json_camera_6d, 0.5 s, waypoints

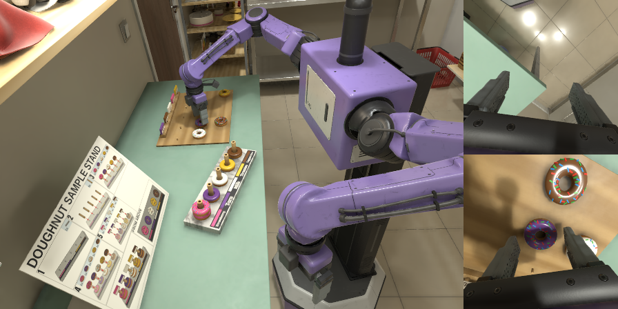R -133 -159 1331, 10 75 65, 52 52 -68, 70. L 141 243 634, 10 75 65, 50 52 -69, 94. Base. Camera 780, -10 -75 -65
{"right": {"position": [-0.133, -0.159, 1.331], "rotation": [0.849, -0.405, 0.339, 0.519, 0.518, -0.680], "gripper": 0.070}, "left": {"position": [0.141, 0.243, 0.634], "rotation": [0.858, -0.396, 0.328, 0.505, 0.523, -0.687], "gripper": 0.094}, "base": [0.000, 0.000, 0.000]}

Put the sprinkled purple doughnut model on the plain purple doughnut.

{"right": {"position": [-0.131, -0.140, 1.348], "rotation": [0.849, -0.405, 0.339, 0.519, 0.518, -0.680], "gripper": 0.071}, "left": {"position": [0.141, 0.243, 0.634], "rotation": [0.857, -0.396, 0.328, 0.505, 0.523, -0.687], "gripper": 0.094}, "base": [0.000, 0.000, 0.000]}
